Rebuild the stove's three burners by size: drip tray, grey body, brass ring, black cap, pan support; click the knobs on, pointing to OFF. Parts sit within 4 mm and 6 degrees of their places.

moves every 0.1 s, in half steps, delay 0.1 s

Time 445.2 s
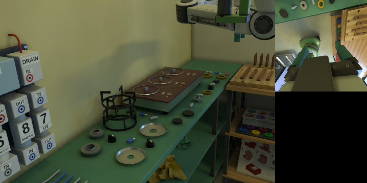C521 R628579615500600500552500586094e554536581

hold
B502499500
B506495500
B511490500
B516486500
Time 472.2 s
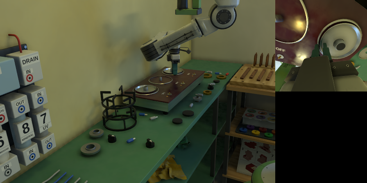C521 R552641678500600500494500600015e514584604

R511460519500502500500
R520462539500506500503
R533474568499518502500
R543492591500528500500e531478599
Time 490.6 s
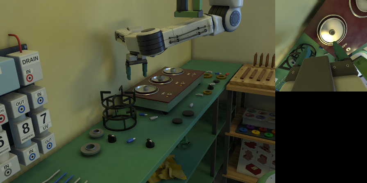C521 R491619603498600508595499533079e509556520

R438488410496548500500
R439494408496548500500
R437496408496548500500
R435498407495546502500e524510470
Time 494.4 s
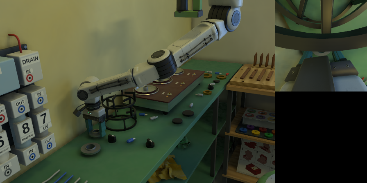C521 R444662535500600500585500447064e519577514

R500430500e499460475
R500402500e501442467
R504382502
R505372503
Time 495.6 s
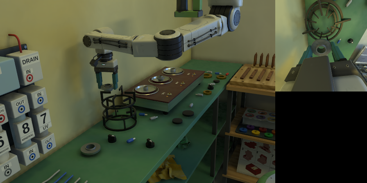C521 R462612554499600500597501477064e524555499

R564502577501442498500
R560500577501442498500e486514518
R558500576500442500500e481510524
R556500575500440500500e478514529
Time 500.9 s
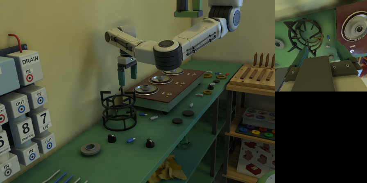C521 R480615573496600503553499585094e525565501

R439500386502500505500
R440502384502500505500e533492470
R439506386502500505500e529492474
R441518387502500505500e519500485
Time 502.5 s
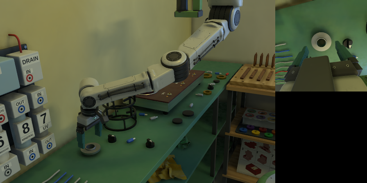C521 R442651502489599508553500585094e530576501

hold
hold
R501508503
R501518503
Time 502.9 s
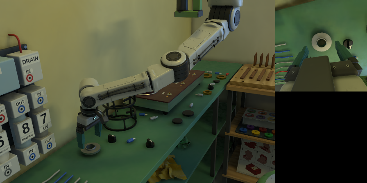C521 R442651502488599507553500585094e530576501

R497534505
R496542504
R496536504
R497524501499500502472
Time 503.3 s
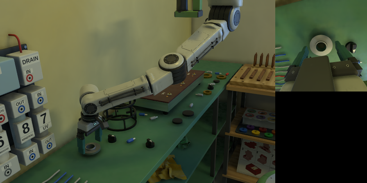C521 R442659503489599508553500585094e528578504

R497512501
R500506500500500500500
R500502500
hold
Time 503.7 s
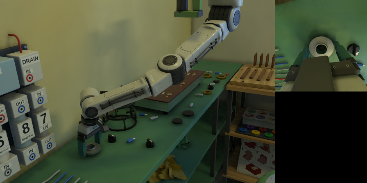C521 R441661503488599507553500585084e527580506

hold
hold
hold
R500484500
R501464503
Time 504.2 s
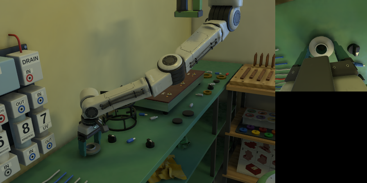C521 R441661503488599507553500585081e527580506

R510434516
R520412535e532466451
R531398554e535460448
R538392566e530458455
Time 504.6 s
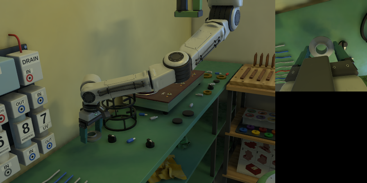C521 R444646508487599507553501585081e532576499

R542392573
R543394574
R542406573
R542420573e501468489
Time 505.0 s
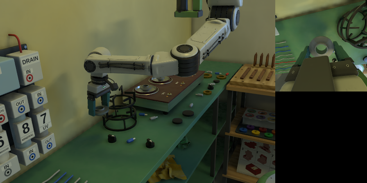C521 R453624523487599507553501585081e537567491

R548450587e498478495
R559476601
R564492613
R565496616e482512518
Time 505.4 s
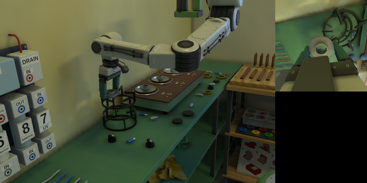C521 R464615543488599507553501585081e537563489

R566498618e472508524
R568498618e466512532
R568500618e456510543
R566502617e452512550
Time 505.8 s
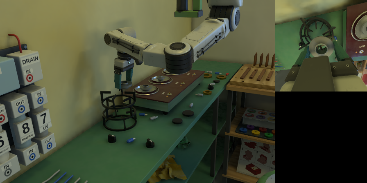C521 R478614568488599507553500585081e532566494

R566504617e447514561
R566504617e443514572
R566506617e442516583
R566506617e443516595
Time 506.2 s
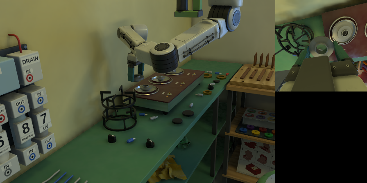C521 R491615590488599507553501585081e521568507

R566510617e446516603
R566512617e451516614
R567512615e459516621
R565510616e468516625
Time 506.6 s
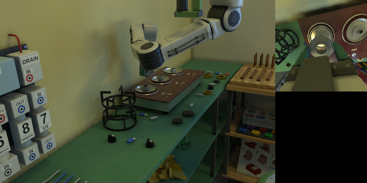C521 R507618618488599507553500585081e509572530

R565510616e477514630
R566512617e487512632
R567512615e498510633
R567512615e507506632
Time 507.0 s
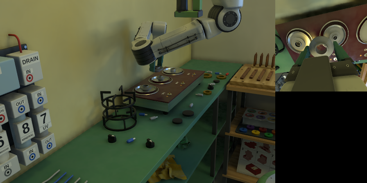C521 R522621644488599507553500585081e504575558

R567512615e519504631
R566512617e529502629
R565516616e536500624
R564520613e544500617
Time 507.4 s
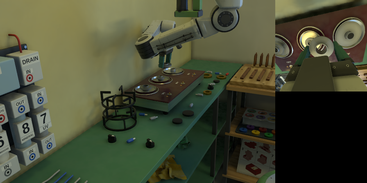C521 R536624669488599507553501585081e507576587

R558522606e550500604
R552526592e549500585
R536522565
R520516539
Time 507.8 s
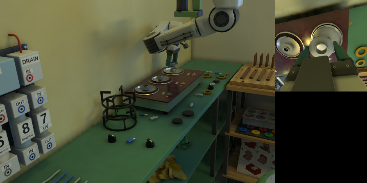C521 R548628688488599507553501585081e518575610

R506508519
hold
hold
hold
hold
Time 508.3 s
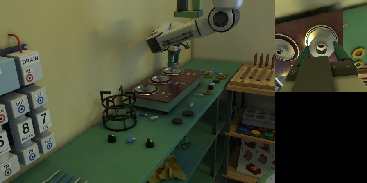C521 R550631693488599507553500585081e521576615

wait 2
R500508500500498500500
R498518499
R501528498
R501532498
R500528500
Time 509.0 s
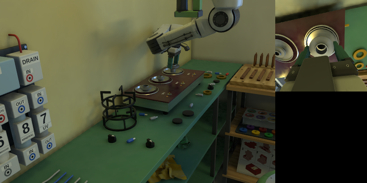C521 R550634693488599507552500585081e522578614

R500520500
R500510500
hold
hold
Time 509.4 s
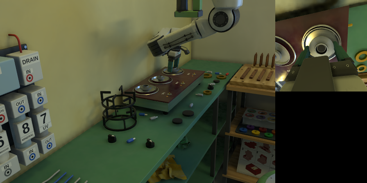C521 R550639693488599507552500585081e523581614

R500498500500500500510
hold
hold
hold
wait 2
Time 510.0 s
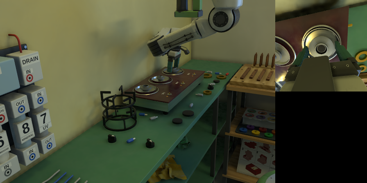C521 R550639693488599507552500585091e523580614

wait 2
R501484498
R504468500
R522460509500502500500e502476519
R546464521500506500503
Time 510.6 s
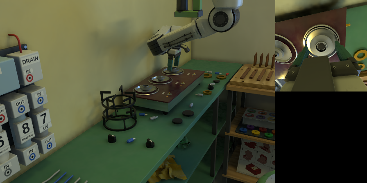C521 R551635693488599507552500585091e522579614

R574478535500516500500
R596494544500524500500
R610506549500530500500e563492566
R610514549500534500500e568488566
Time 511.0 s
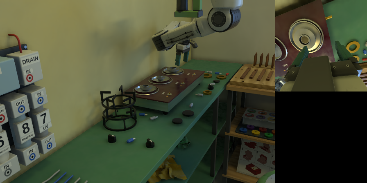C521 R568631701489599509563500577094e529576624

R610522549500536500500
R608530548500534500500
R604546546502532501500
R599560543503528499500
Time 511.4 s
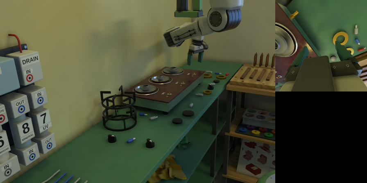C521 R592637712491599511581501559094e546575637

R586568539501520498500
R572568534500512500500
R552554522
R531534514
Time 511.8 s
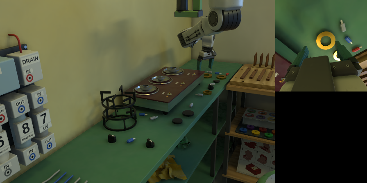C521 R610651720493599511588501547094e566578645

R512516508503500499500
R504506502
hold
hold
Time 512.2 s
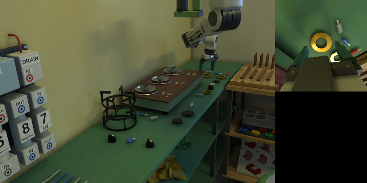C521 R612654721493599512588500547094e572580646

hold
R499514502
R497530505
R497538505
R498534504500500500472
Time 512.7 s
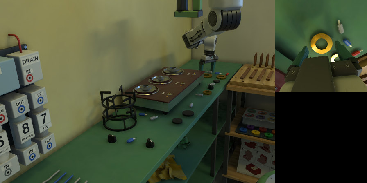C521 R612658721493599512588500547094e573581646

R501522503
R499510502
hold
hold
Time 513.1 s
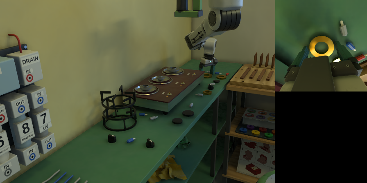C521 R612663722493599512588500547094e577582645

hold
hold
hold
hold
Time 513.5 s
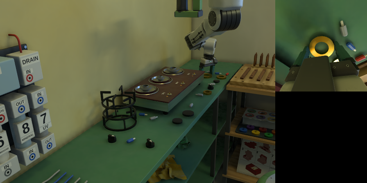C521 R611663722493599512588500547081e576582645

hold
R500484500e491488504
R496466498
R479440492500498500500
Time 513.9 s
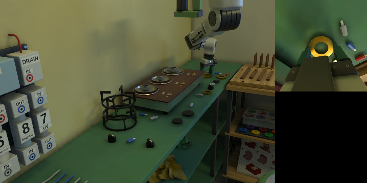C521 R612663722493599512588500547075e576582646

R459420479500494500500
R433414468500488500500
R417418460500480500500e399478469
R406428455498474499500e403482462
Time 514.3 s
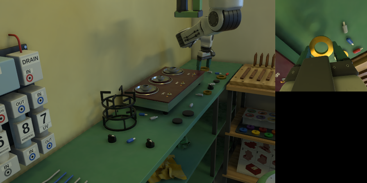C521 R603647718493599513586500551075e561578643

R401438452498470499500e409484458
R398446453500468500500e414488452
R396452452500466500500e421490449
R394462448498466499500e427492445
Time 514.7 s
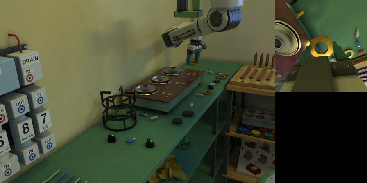C521 R583634709491599511573500568075e541575634

R392472448497468501500
R397488450499474502500
R410502457500480500500
R435510469
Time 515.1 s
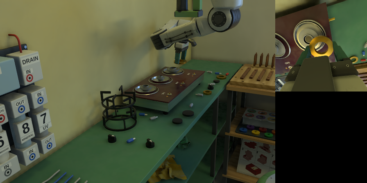C521 R560628698488599508556500583075e526574621

R461510480
R482506491
hold
hold
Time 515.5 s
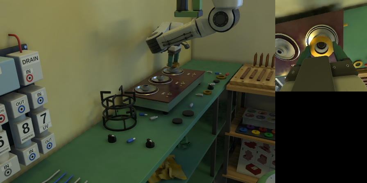C521 R550631693488599507552500585075e521577614

hold
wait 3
R502508501
R502520501
R502524501e503506499
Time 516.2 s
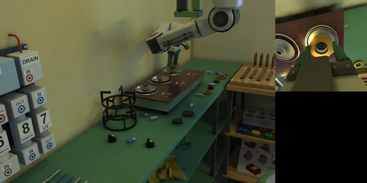C521 R550632693488599507552500585075e521577614

R500520500e502504501
R500510500e500502500
hold
hold
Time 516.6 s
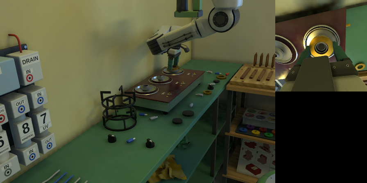C521 R550636693488599507552500585075e522578614

hold
hold
R500500500500500500516
hold
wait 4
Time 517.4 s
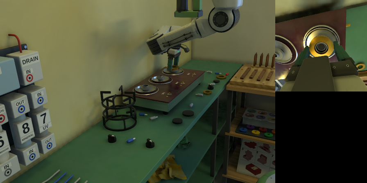C521 R550636693488599507552500585087e522578614

hold
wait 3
R501484498
R504470500
R522462505500502500500
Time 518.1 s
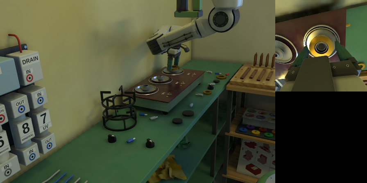C521 R550635693488599507552500585091e522578614

R545464509500506500488
R575480516498518499500
R597498520497530496500
R608512521497538496500e546498550
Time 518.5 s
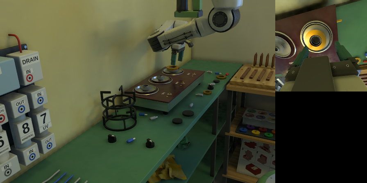C521 R557628695489599508555500583091e525575619

R608518521496544496500
R605522522496546496500
R604524521496548496500
R602524520496550496500
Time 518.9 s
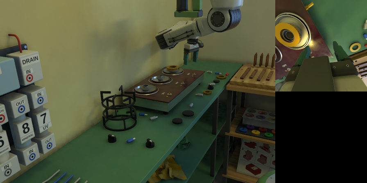C521 R583632700494600507580501560079e536576630

R601526518495550497500
R601532518495546497500e574498544
R602536520495544497500
R604540521496542498500
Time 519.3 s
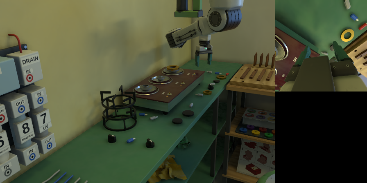C521 R605638704498600504596501527079e551576640

R602546520496536498500
R596550519497526501500
R586550517498516499500
R560542510500508500500
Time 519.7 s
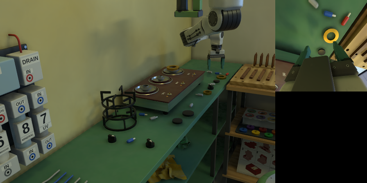C521 R624647708500600500600500502079e572578647

R530530506
R510514503
R502504501
hold
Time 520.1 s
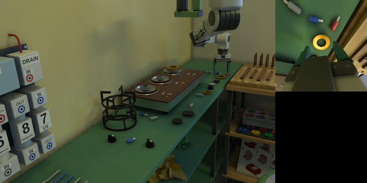C521 R635655710499600500600501497079e583579648

hold
hold
R502516501
R501532503
R502538501
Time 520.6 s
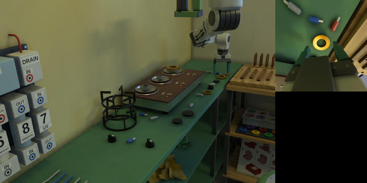C521 R635656710500600500600500497079e584580648

R500534500500500500472
R500522500
R500510500
hold
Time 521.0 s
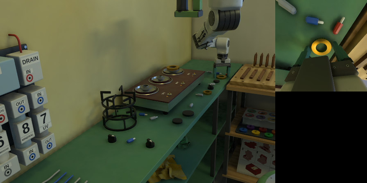C521 R635663710500600500600500497079e587582647

hold
hold
hold
hold
R500484500
